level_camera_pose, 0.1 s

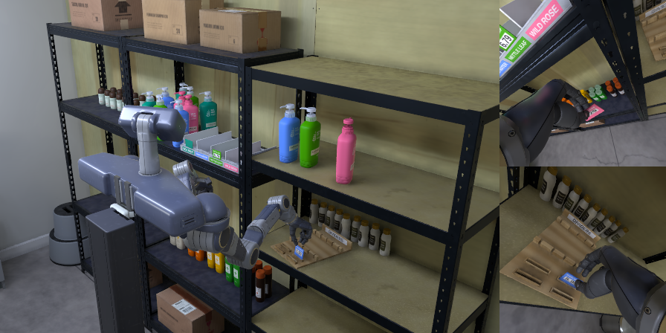R 204 1052 1817, 1 100 0, 86 -1 50, 12, tips 15 33 124, 24 60 125, 6 60 125, -10 40 66, -21 39 60. L -189 955 1959, 2 100 3, -52 3 -85, 0, tips 15 -40 124, 23 -54 125, 6 -53 124, -10 -43 56, -22 -42 51. Base. Camera 1139, 0 37 93, 100 0 0
R551763704501600500586499550012t500500500i500500500m500500500r500500500l500500500 L453739740502600503448503415000t500500500i500500500m500500500r500500500l500500500 B500500500

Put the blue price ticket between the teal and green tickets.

R552764705494600497586507550012r500500499l499500500 Lt501486494i499506498m500506497l501501500
